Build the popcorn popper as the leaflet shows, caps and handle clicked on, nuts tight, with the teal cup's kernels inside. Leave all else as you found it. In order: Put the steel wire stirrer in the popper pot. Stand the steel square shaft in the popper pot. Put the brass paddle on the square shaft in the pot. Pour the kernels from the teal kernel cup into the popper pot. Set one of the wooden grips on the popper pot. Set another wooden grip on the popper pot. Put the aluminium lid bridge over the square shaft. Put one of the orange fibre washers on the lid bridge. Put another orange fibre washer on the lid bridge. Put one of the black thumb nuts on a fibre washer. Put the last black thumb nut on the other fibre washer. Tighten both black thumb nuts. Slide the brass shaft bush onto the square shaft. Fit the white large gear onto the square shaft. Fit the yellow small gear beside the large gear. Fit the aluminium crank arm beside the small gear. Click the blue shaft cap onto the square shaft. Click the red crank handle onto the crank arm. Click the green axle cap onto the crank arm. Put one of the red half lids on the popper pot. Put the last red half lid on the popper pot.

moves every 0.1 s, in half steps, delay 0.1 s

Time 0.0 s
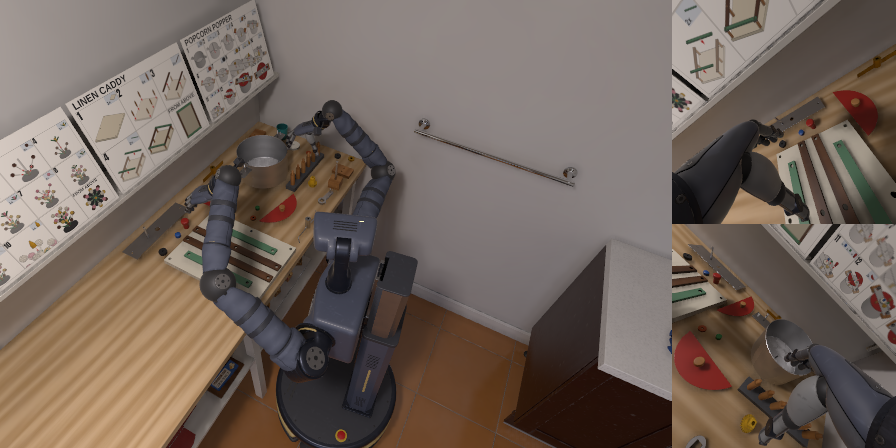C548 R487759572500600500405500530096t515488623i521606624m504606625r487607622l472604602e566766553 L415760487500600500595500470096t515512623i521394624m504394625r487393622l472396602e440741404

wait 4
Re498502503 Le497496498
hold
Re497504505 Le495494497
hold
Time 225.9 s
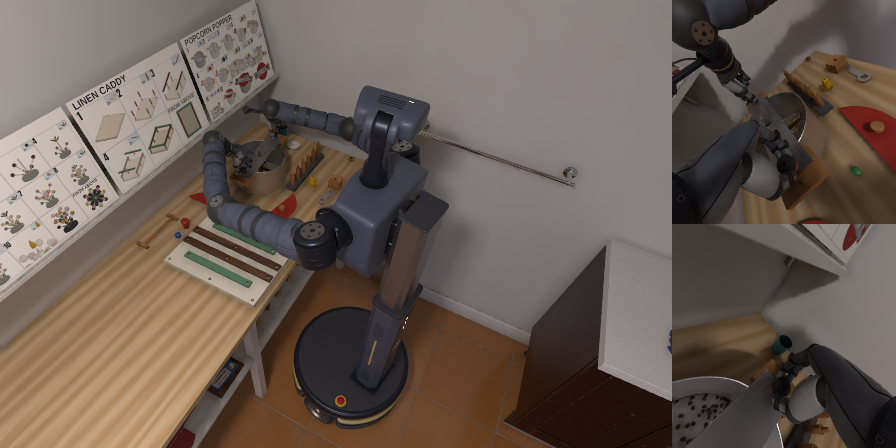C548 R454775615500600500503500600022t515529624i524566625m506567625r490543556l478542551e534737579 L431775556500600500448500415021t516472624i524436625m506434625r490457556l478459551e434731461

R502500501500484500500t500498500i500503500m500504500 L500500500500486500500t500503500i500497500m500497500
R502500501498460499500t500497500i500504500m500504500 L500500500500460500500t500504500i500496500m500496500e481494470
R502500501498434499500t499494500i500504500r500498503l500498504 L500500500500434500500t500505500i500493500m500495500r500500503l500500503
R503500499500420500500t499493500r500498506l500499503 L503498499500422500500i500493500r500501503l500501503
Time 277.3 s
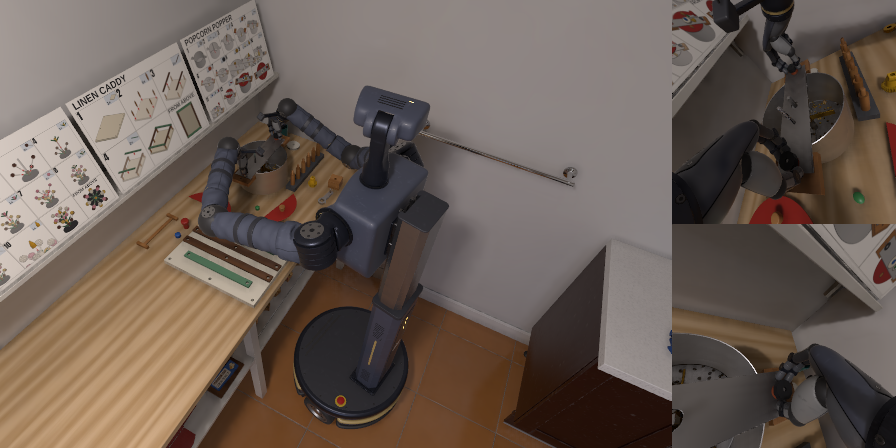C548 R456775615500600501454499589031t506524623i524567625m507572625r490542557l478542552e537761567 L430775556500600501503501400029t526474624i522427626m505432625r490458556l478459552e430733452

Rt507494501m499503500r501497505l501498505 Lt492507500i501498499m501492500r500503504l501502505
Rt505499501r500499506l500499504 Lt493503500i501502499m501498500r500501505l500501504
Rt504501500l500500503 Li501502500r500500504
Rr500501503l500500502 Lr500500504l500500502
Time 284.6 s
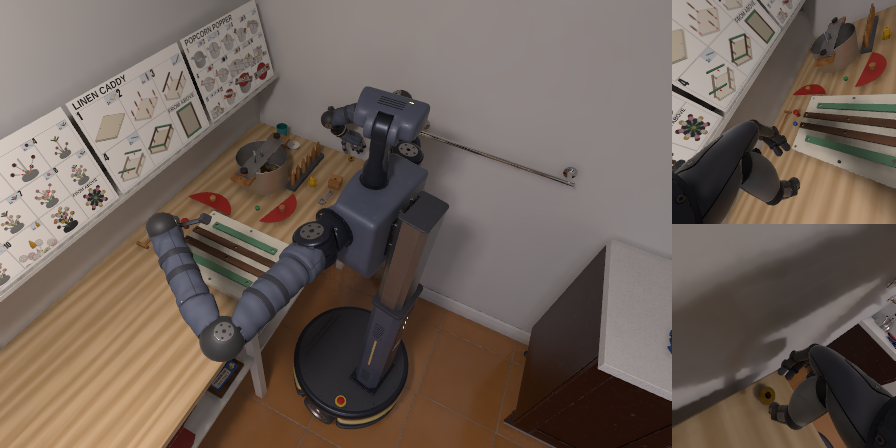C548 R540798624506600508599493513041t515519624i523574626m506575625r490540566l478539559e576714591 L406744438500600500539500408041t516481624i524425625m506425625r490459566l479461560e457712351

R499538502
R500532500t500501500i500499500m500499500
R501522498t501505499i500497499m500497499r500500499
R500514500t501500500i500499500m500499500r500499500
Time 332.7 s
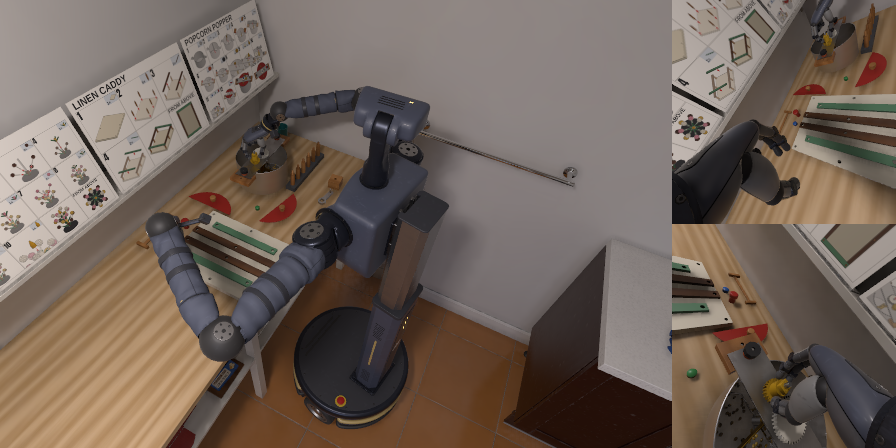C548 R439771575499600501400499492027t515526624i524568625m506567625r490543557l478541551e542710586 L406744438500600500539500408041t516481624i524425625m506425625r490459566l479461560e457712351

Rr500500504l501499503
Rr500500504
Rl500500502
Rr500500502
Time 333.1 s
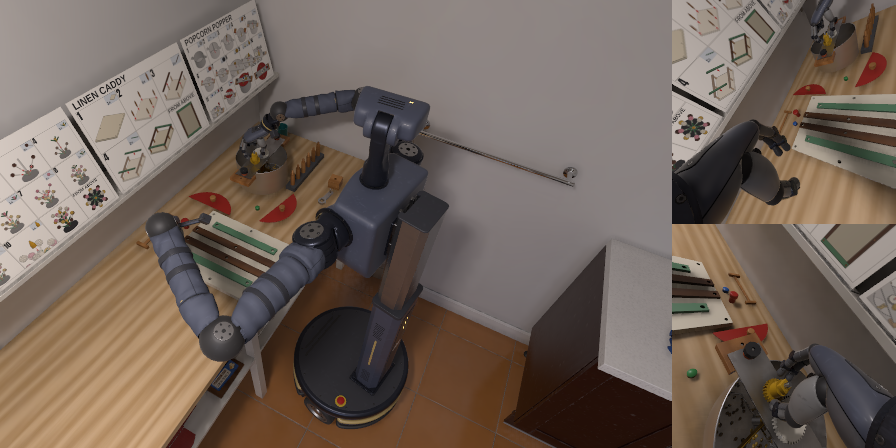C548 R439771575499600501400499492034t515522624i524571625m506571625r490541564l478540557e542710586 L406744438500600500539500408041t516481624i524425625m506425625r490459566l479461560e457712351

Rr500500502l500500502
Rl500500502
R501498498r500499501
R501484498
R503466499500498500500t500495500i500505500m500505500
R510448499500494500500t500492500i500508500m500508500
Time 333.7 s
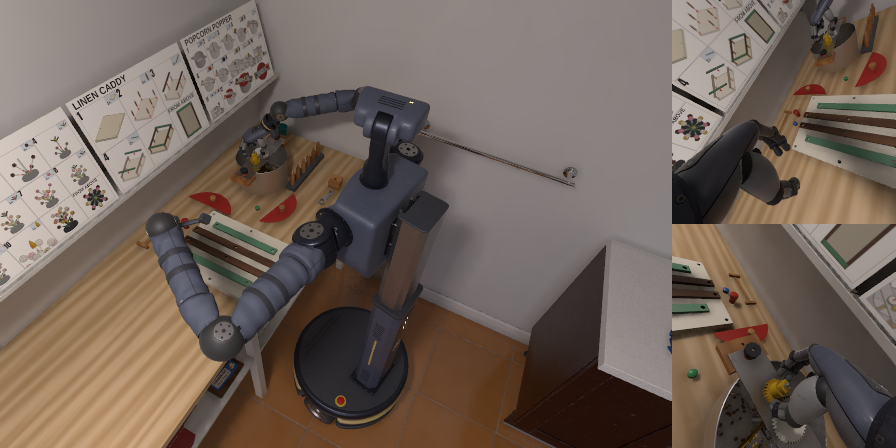C548 R439769575499600501400499492034t515522624i524571625m506572625r490540566l478540559e543708586 L406744438500600500539500408041t516481624i524425625m506425625r490459566l479461560e457712351

R519438495500486500500m500506500
R532448489500476500500
R545468488498468499500e533498511
R551486487498462499500e538504511
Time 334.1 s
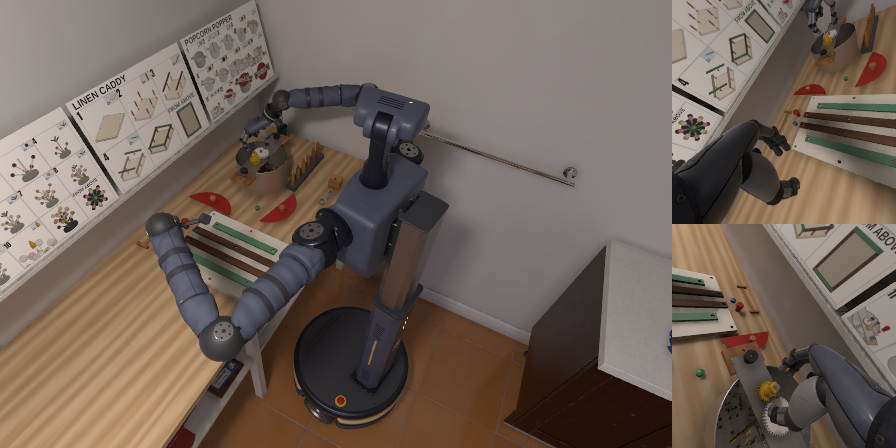C548 R443759573498600501402499482049t515515624i524579625m506578625r490540566l478540559e547706587 L406744438500600500539500408041t516481624i524425625m506425625r490459566l479461560e457712351

R551498487498460499500
R551514487498462499500
R552524485498462499500
R552530485500462500500
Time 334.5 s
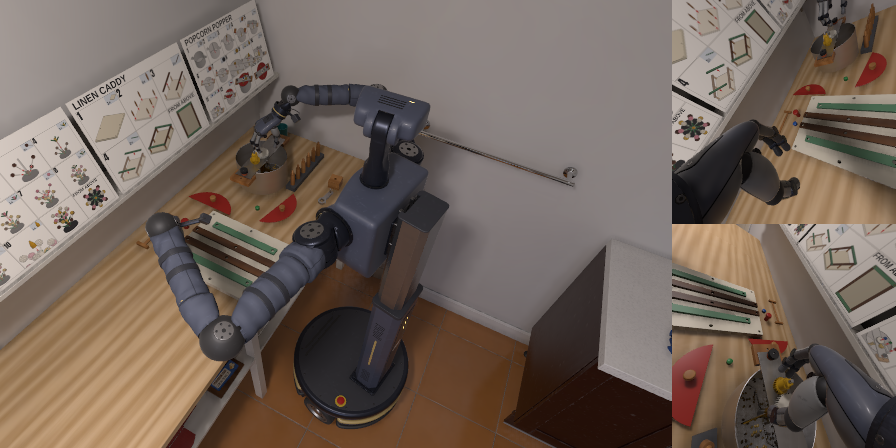C548 R456759570499600500412499452049t515515624i524579625m506579625r490540566l478540559e556710590 L406744438500600500539500408041t516481624i524425625m506425625r490459566l479461560e457711351

R552530485500460500500
R553530486499462497500
R552528485499462497500
R551530487500462500500e520514503
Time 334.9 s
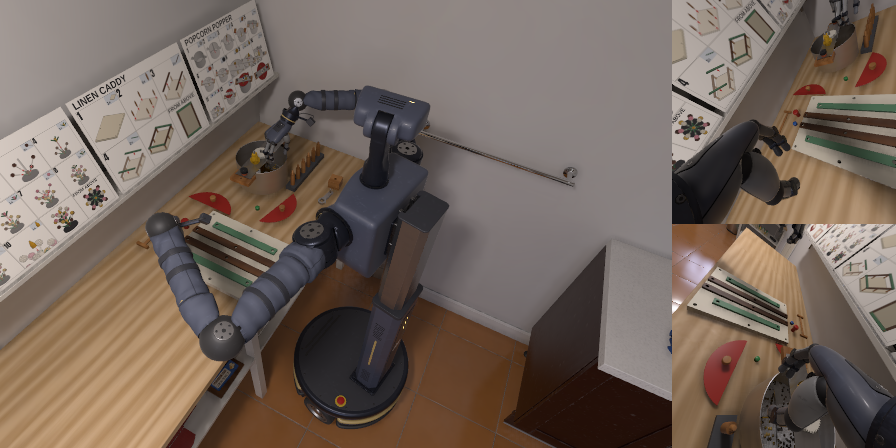C548 R467765567499600500429500429049t515515624i524579625m506579625r490540566l478540559e561715591 L406744438500600500539500408041t516481624i524425625m506425625r490459566l479461560e457711351

R552530485500460500500e515512502
R552530485498460499500e513512501
R552528485498462499500
R552528485500462500500
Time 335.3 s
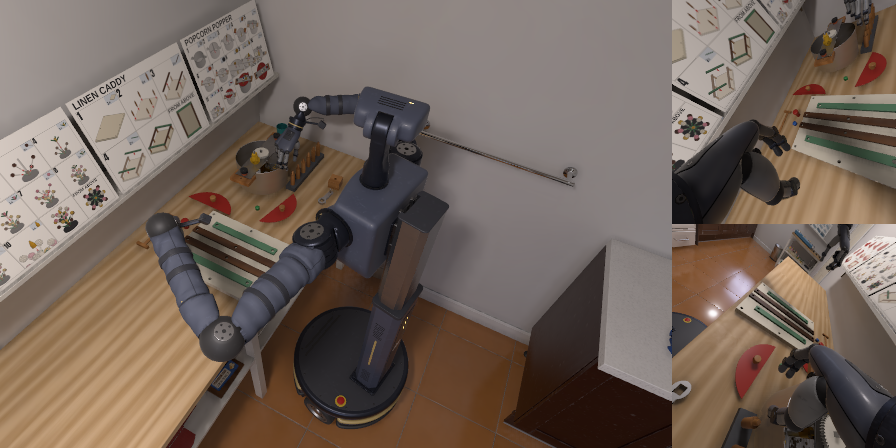C548 R476771564499600500450499413049t515515624i524579625m506579625r490540566l478540559e564717591 L406744438500600500539500408041t516481624i524425625m506425625r490459566l479461560e457712351

R552530485501462498500
R551530487501462498500
R551528487500462500500
R552528485498462499500
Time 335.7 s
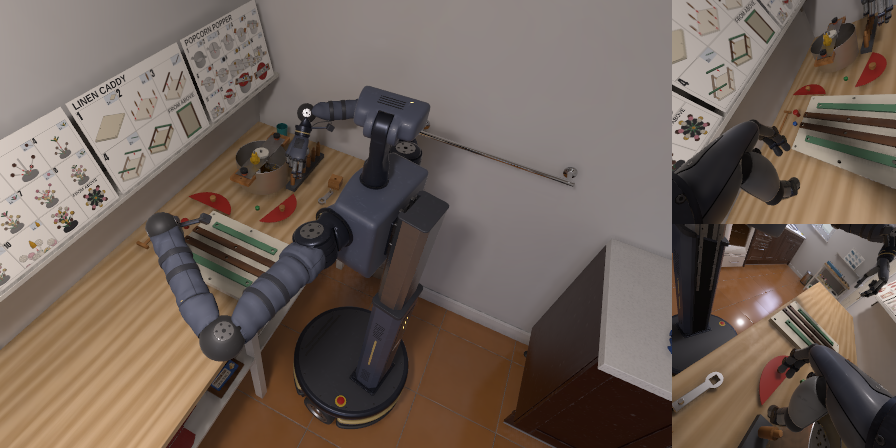C548 R489778560499600500480500402049t515515624i524579625m506579625r490540566l478540559e569721591 L406744438500600500539500408041t516481624i524425625m506425625r490459566l479461560e457711351

R552530485499462497500
R551530487501462498500
R549530485500462500500e507504500
R543534487500466500500
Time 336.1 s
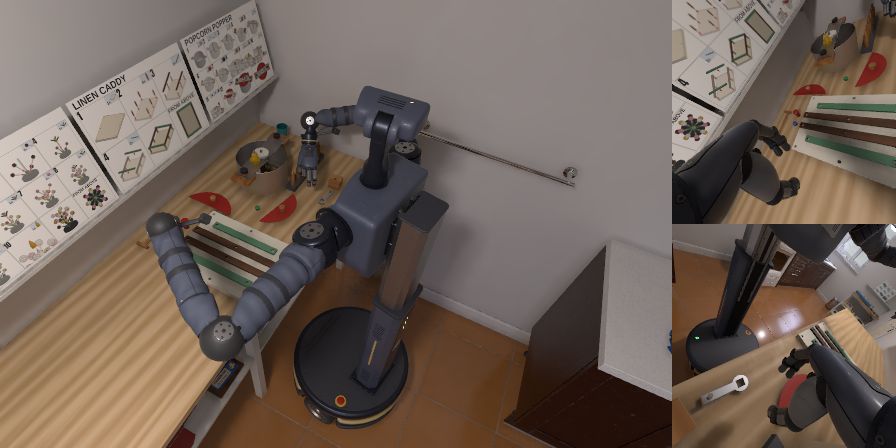C548 R500784557500600500508500400049t515515624i524579625m506579625r490540566l478540559e571723591 L406744438500600500539500408041t516481624i524425625m506425625r490459566l479461560e457711351

R538536488501472498500
R531542491501478498500
R522542495500484500500
R511534497
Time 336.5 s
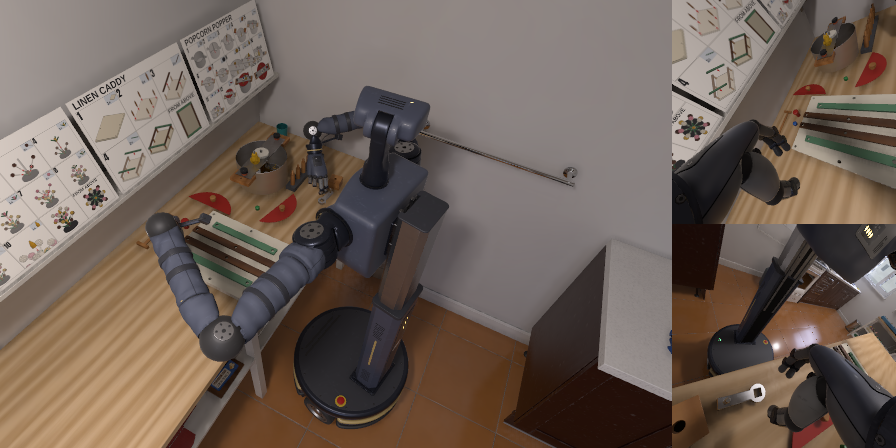C548 R507792555500600500528500404049t515515624i524579625m506579625r490540566l478540559e571726591 L406744438500600500539500408041t516481624i524425625m506425625r490459566l479461560e457711351

R504524498498496499500
hold
R500504500
hold
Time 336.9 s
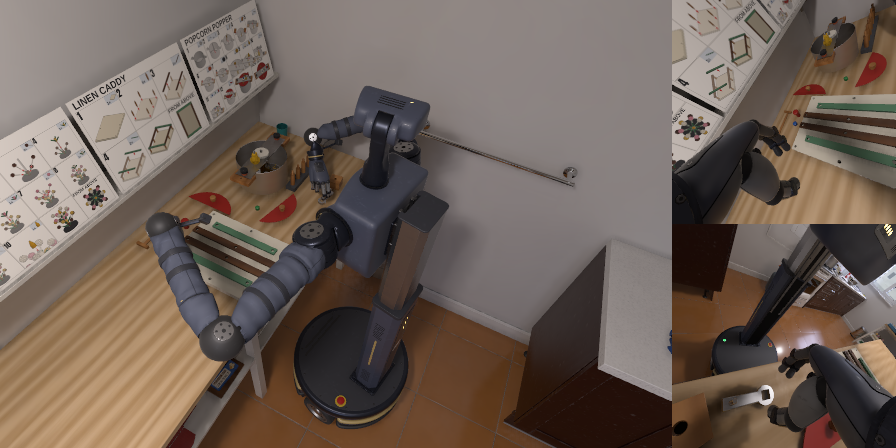C548 R508797554500600499530499405049t515515624i524579625m506579625r490540566l478540559e571728590 L406744438500600500539500408041t516481624i524425625m506425625r490459566l479461560e457711351

hold
R502510501502502501500
R503522502
R503532502
R501538503e492512498
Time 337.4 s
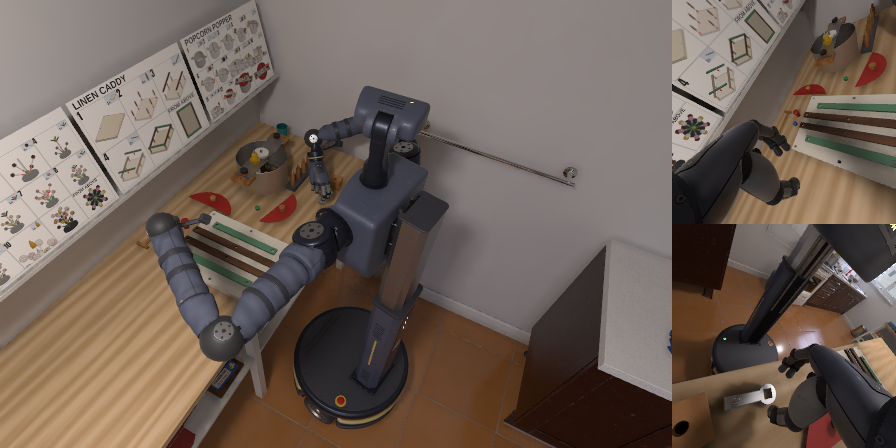C548 R509800555500600500530500404049t515515624i524579625m506579625r490540566l478540559e571729590 L406744438500600500539500408041t516481624i524425625m506425625r490459566l479461560e457711351

R499538502e489508498
R500532500t500504500i500496500m500497500
R501522498t501508499i499497500m500497499
R500514500t500503500m500498500
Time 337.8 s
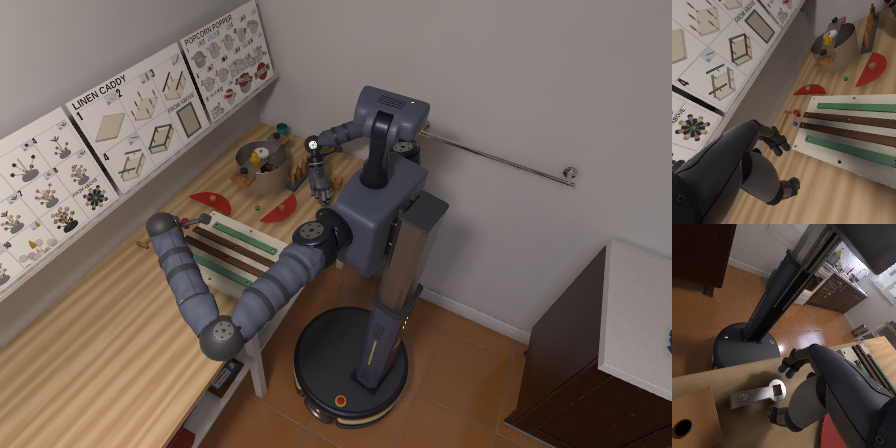C548 R509807555500600500530500404048t515515624i524578625m506578625r490540566l478540559e569731590 L406744438500600500539500408041t516481624i524425625m506425625r490459566l479461560e457711351

R500506500t501507499i499497500m500496499r500500499
Rt501514498i500492500m500492499r500500497l501500498
Rt500501500i500499500m500499500r499500500l501499500
Rt500507499i500496499m500496499r500500499l500500499
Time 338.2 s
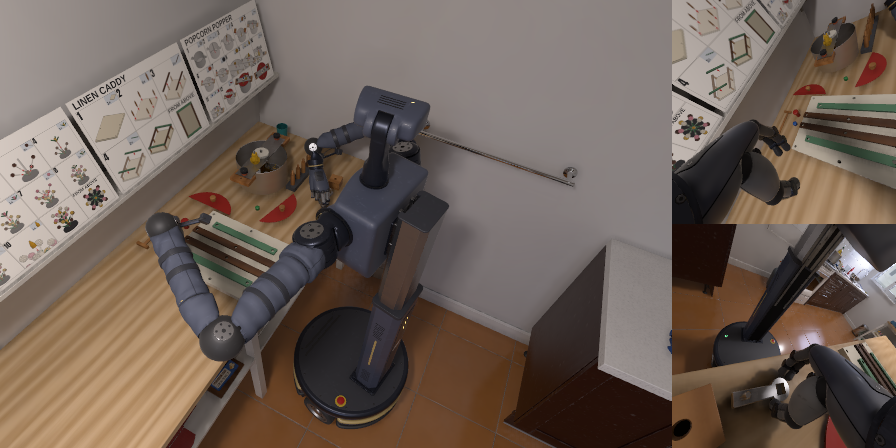C548 R509809555500600500530500405032t516525623i523573625m506572624r490540565l478540559e569732590 L406744438500600500539500408041t516481624i524425625m506425625r490459566l479461560e457711351

Rt501516496i499491498m500491498r500501498l500500498
Rt502524492i499487497m500487496r500500497
Rt502522493r500500497l501501498
Rt502523492i499488497m499488496r500500497l501501498
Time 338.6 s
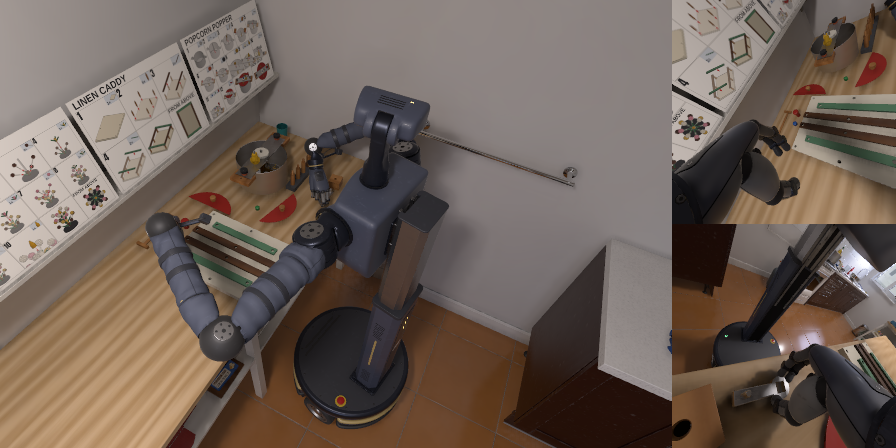C548 R509809555500600500530500404026t516529623i523570624m506570624r490540562l479539557e569732590 L406744438500600500539500408041t516481624i524425625m506425625r490459566l479461560e457711351

Ri499487497m499487496l501501498
Rt502524492r500500497l500500498
Rm500487496l500500498
R500500500
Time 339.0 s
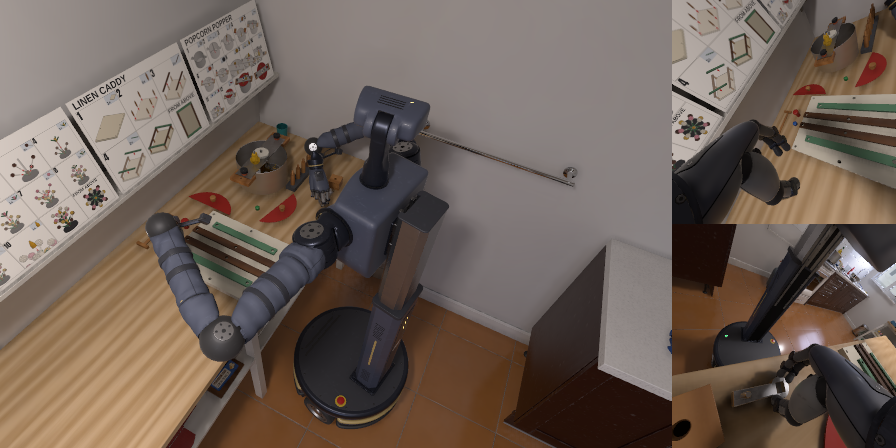C548 R509808555500600500530500405025t515529623i524569625m506569624r490540559l479540554e569732590 L406744438500600500539500408041t516481624i524425625m506425625r490459566l479461560e457711351

R500488500500502500500r500501498l500501498
R499470502500504500500
R491452504500512500500t503521492i498488497m500488496
R482440506500520500500r499501499l500501499
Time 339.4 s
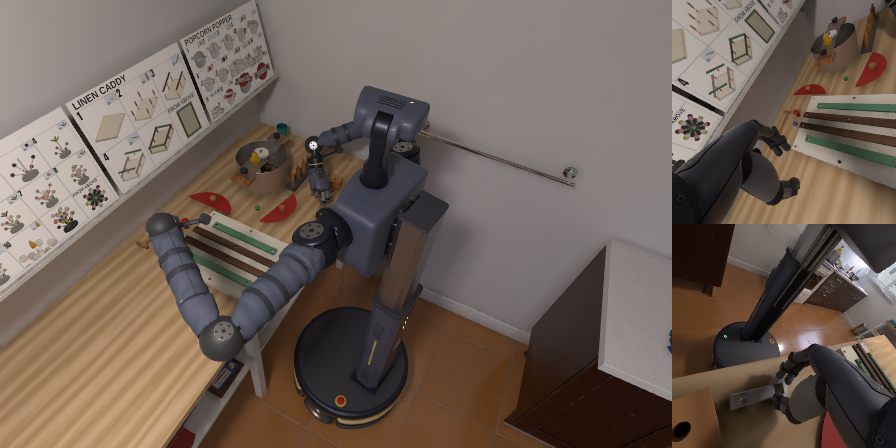C548 R508804555500600501527501404018t515532623i524565624m506566624r490541557l478541552e571729590 L406744438500600500539500408041t516481624i524425625m506425625r490459566l479461560e457711351

R478442505500528500500
R472448507500534500500
R470458507498536499500
R469464509498538499500e508482502
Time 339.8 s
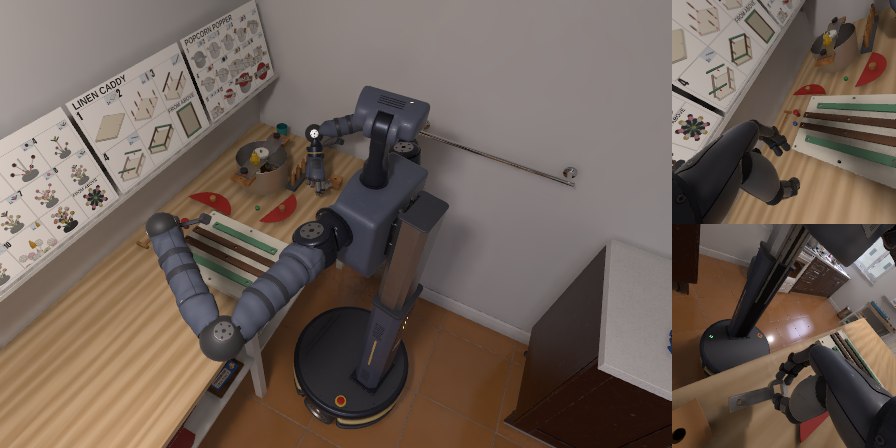C548 R503792556500600501506501400018t514532623i524564624m506565624r490542556l478542551e573726591 L406744438500600500539500408041t516481624i524425625m506425625r490459566l479461560e457711351

R469470509500538500500e508480502
R469472509502538501500
R470474507502538501500
R470472507500538500500
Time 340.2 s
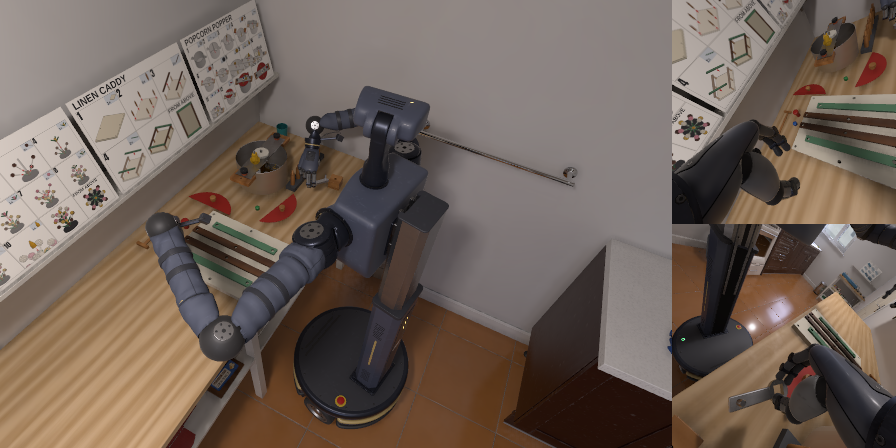C548 R496786558500600501478501403018t514531623i524564624m506565624r490542556l478542551e575723591 L406744438500600500539500408041t516481624i524425625m506425625r490459566l479461560e457712351

R471472508500536500500
R470474510499536502500
R469474509499538502500
R469472509500538500500
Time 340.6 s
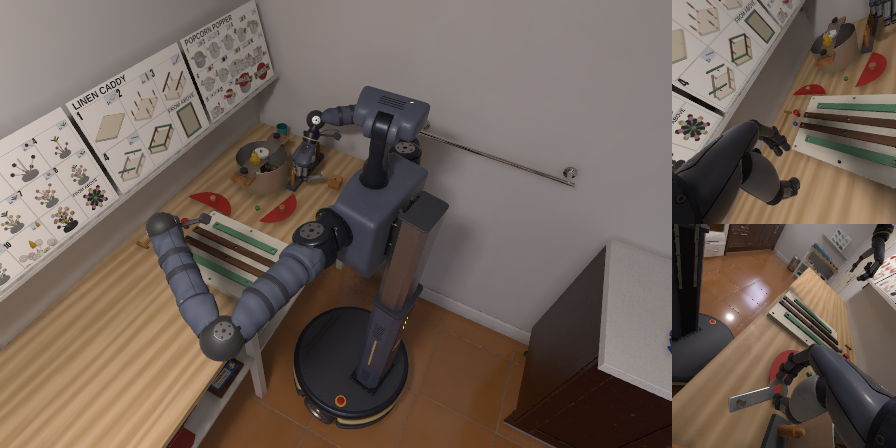C548 R490780560500600500452500412018t514531623i524564624m506565624r490542556l478542551e576721591 L406744438500600500539500408041t516481624i524425625m506425625r490459566l479461560e457712351

R470472507502538501500
R470472507502538501500
R470472507500538500500e499476502
R470474507500538500500
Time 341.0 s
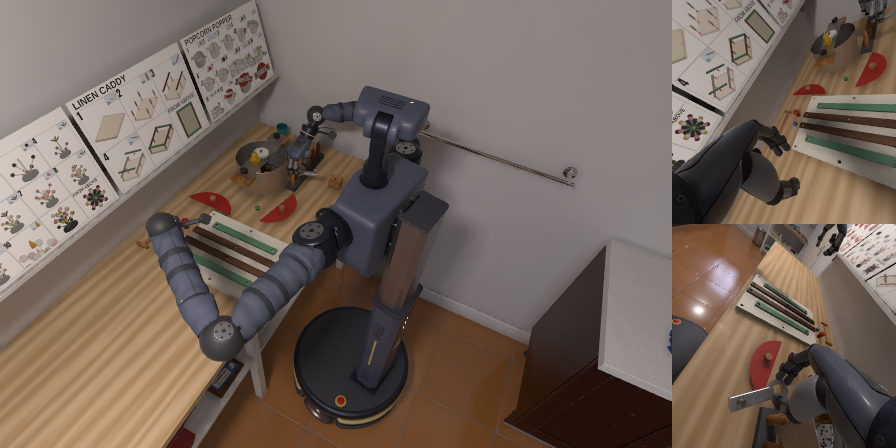C548 R483774562500600500429500430018t514531623i524564624m506565624r490542556l478542551e576717591 L406744438500600500539500408041t516481624i524425625m506425625r490459566l479461560e457712351

R470472507500536500500
R470472507500536500500
R470472510500538500500
R470474510500538500500
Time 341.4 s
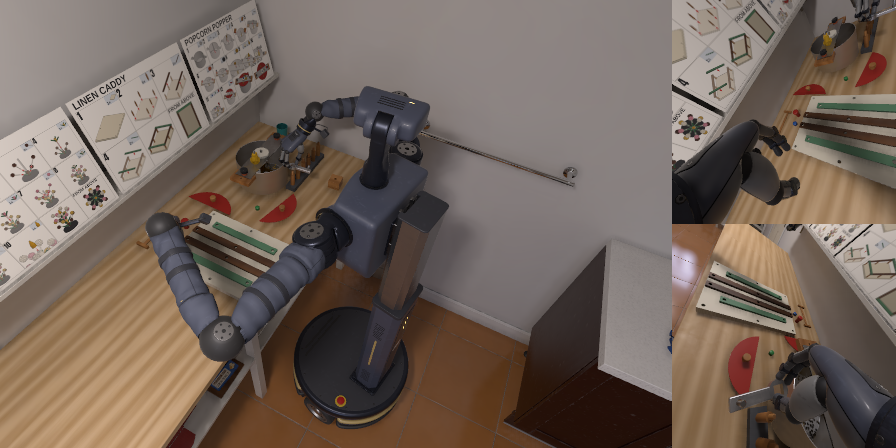C548 R477768564500600500412500452018t514531623i524564624m506565624r490542556l478542551e574713591 L406744438500600500539500408041t516481624i524425625m506425625r490459566l479461560e457712351

R470474507500538500500
R470472507500538500500
R470472507502538501500
R470472507502538501500
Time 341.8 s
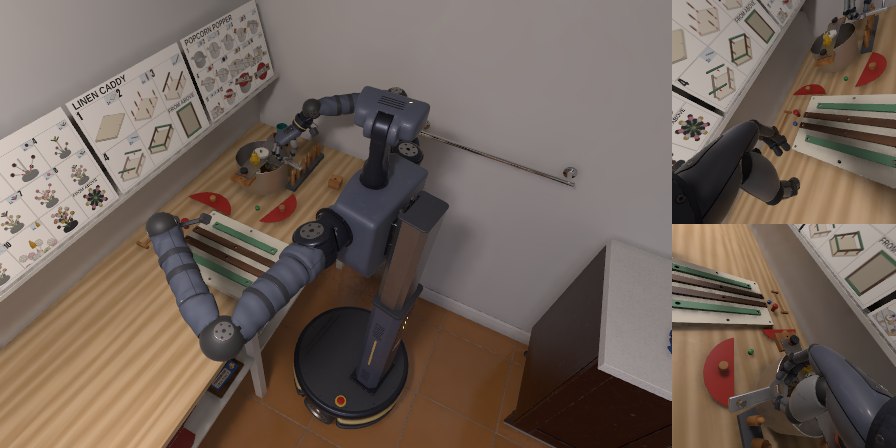C548 R470763566500600500402500478018t514531623i524564624m506565624r490542556l478542551e570710591 L406744438500600500539500408041t516481624i524425625m506425625r490459566l479461560e457712351

R470472507500538500500
R469472509500538500500e470472496
R469472509500538500500e464474494
R470474507500538500500e462478493
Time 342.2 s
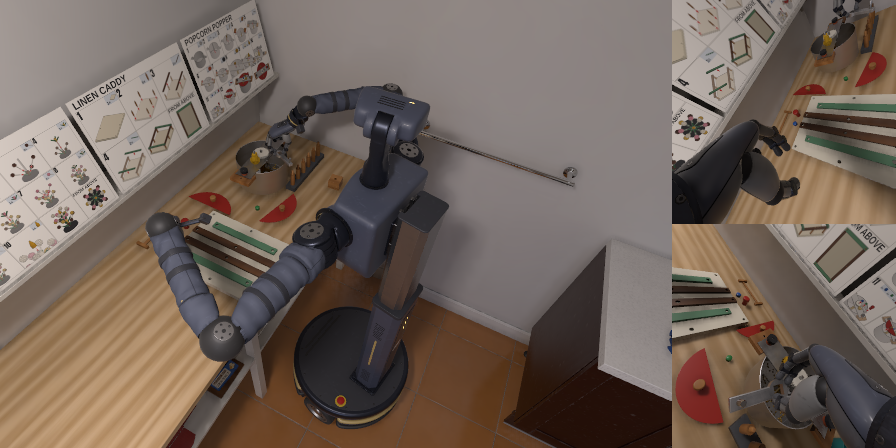C548 R463757567500600500400500506018t514531623i524564624m506565624r490542556l478542551e563705591 L406744438500600500539500408041t516481624i524425625m506425625r490459566l479461560e457711351

R470480507500538500500
R470488510501538498500
R470494510500538500500
R469500509502538501500
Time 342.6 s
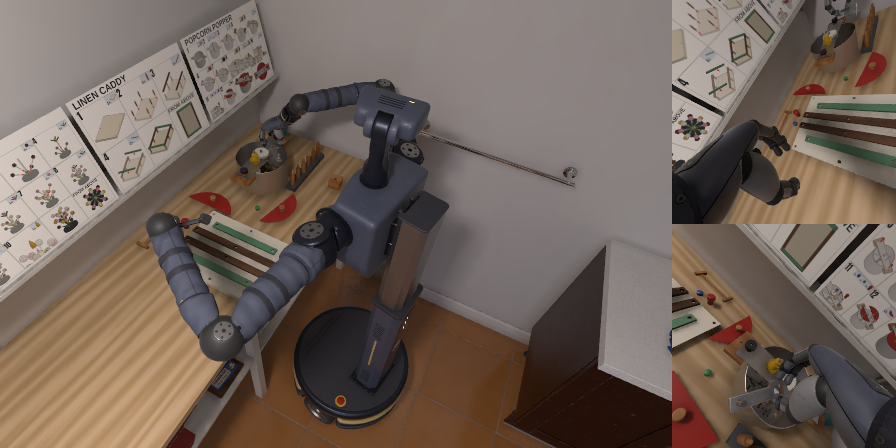C548 R457753569501600500406501534018t514531623i524564624m506565624r490542556l478542551e555702589 L406744438500600500539500408041t516481624i524425625m506425625r490459566l479461560e457711351

R470502507500538500500
R470502507500538500500
R470504507500538500500
R470506507501536498500e447492479
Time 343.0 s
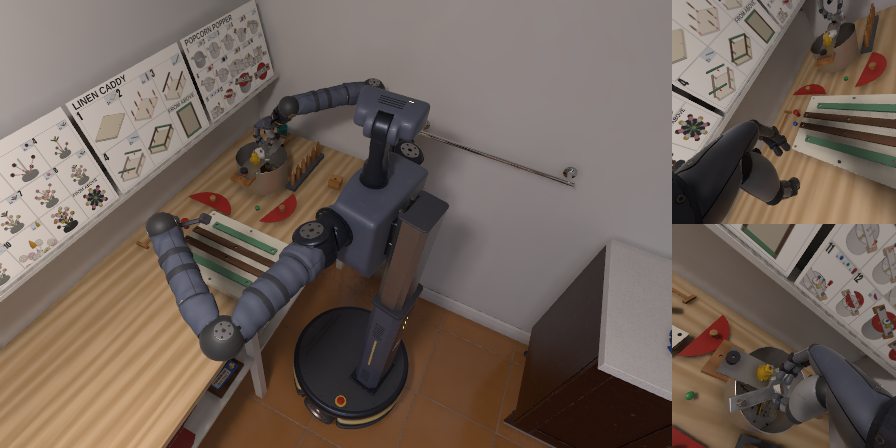C548 R450754571500600499419501559018t514531623i524564624m506565624r490542556l478542551e545701586 L406744438500600500539500408041t516481624i524425625m506425625r490459566l479461560e457711351

R470506507503536499500e448492477
R472506507502536501500e453494478
R475508506500532500500
R480510506500528500500
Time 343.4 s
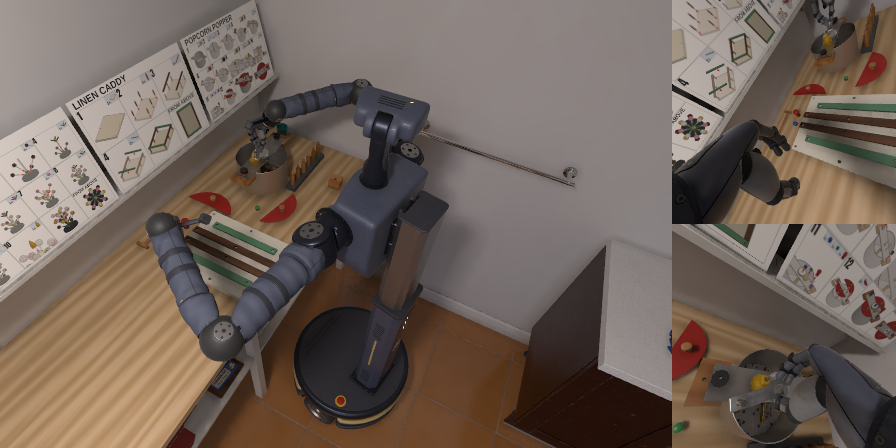C548 R444755573500600500438500578018t514531623i524564624m506565624r490542556l478542551e535700581 L406744438500600500539500408041t516481624i524425625m506425625r490459566l479461560e457711351

R482510506500522500500
R485510505500518500500
R491510504500512500500
R494510501502508501500
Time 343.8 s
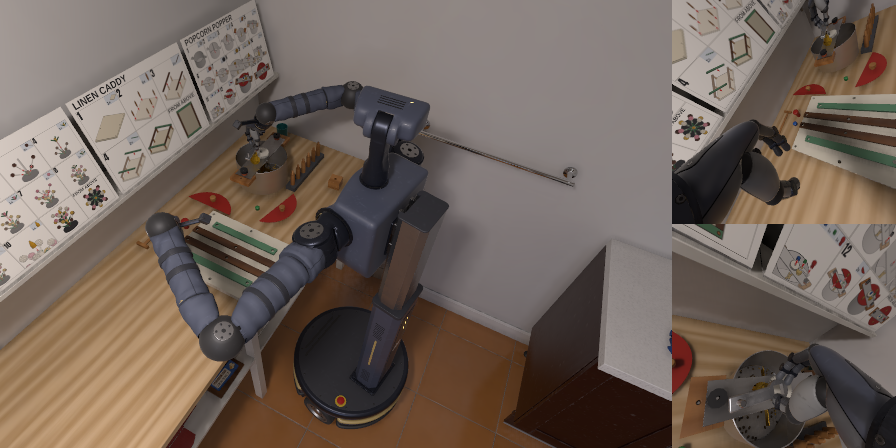C548 R440757574501600499450501586018t514531623i524564624m506565624r490542556l478542551e530701579 L406744438500600500539500408041t516481624i524425625m506425625r490459566l479461560e457711351

R497506501
hold
hold
R498504503491502492500
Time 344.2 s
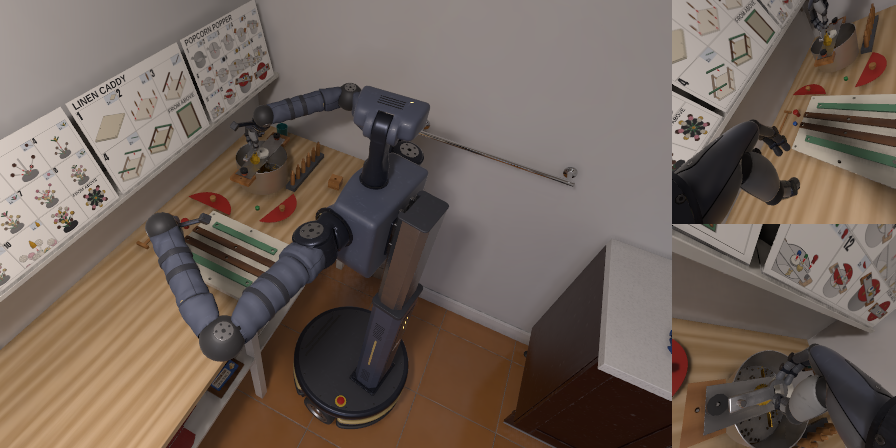C548 R440759574500600500453500588018t514531623i524564624m506565624r490542556l478542551e528702578 L406744438500600500539500408041t516481624i524425625m506425625r490459566l479461560e457711351

R496512507481504486500
R495518509480506483500
R496522507483504485500
R498520503491502492500
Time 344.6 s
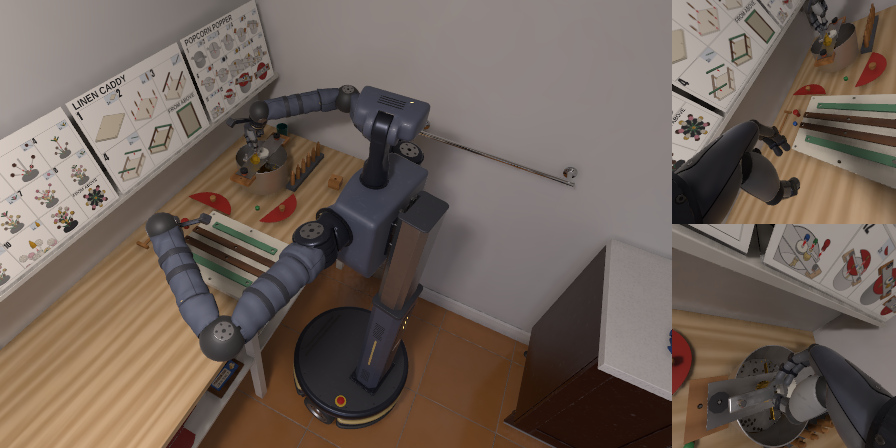C548 R439761575510599488457515589018t514531623i524564624m506565624r490542556l478542551e524705576 L406744438500600500539500408041t516481624i524425625m506425625r490459566l479461560e457711351

R500518500
hold
hold
hold
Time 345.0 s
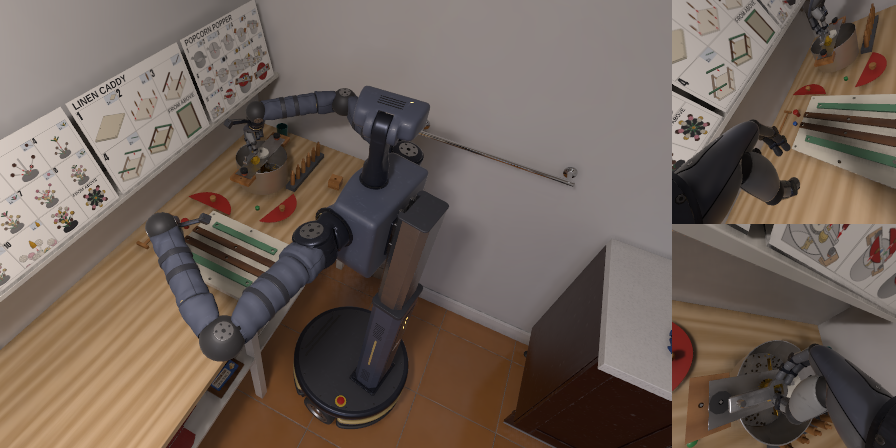C548 R439764575512598485457518589018t514531623i524564624m506565624r490542556l478542551e524706576 L406744438500600500539500408041t516481624i524425625m506425625r490459566l479461560e457711351

R502510501
R502514501
R500512500
hold
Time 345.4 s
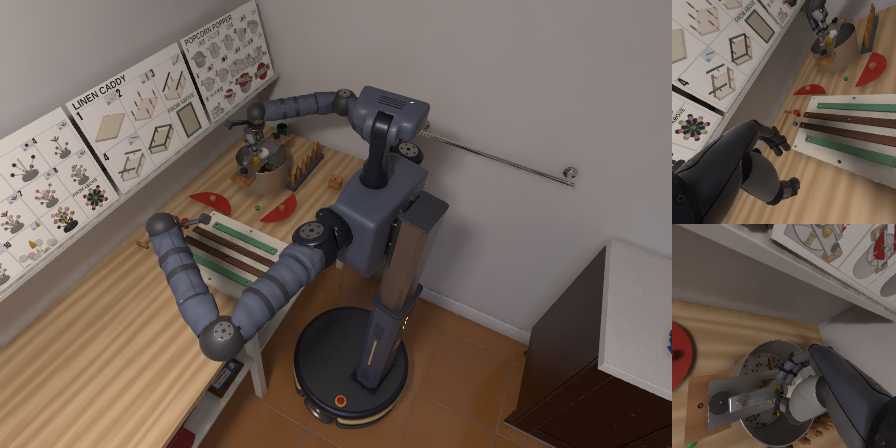C548 R439766575512598485457518589018t514531623i524564624m506565624r490542556l478542551e524707576 L406744438500600500539500408041t516481624i524425625m506425625r490459566l479461560e457711351

hold
Ri498491497r500501500
Rt503515495i499496499m499495498r500500501l500499501
Rt501499500i500505501m500504501r500499506l501498505
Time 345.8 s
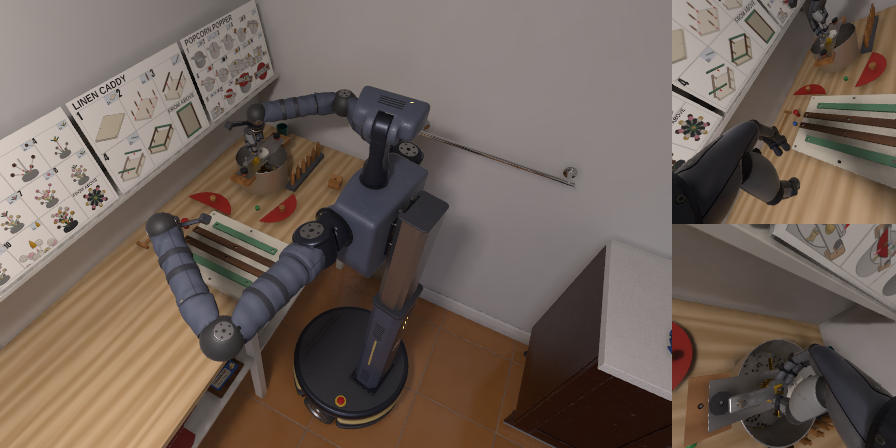C548 R439766575512598486457518589018t514531623i524564624m506565624r490542556l478542551e524707576 L406744438500600500539500408041t516481624i524425625m506425625r490459566l479461560e457711351

Rt501487501i500511501m500511501
Rt501485501i500511501m500511501l500499503
Rt500486501r500500502l500500502
Rt500495500r500500502
